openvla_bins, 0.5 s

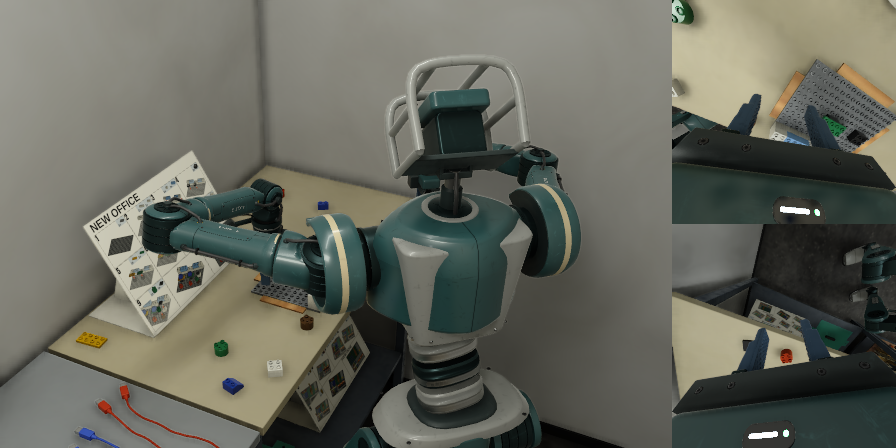R 237 -39 1969, 0 85 53, 18 52 -83, 46. L -159 112 1714, -1 85 53, 13 -53 84, 62. Base. Camera 1103, 1 -85 -52

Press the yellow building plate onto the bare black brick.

128 128 128 128 128 128 106 128 128 128 128 128 128 144 124 133 124
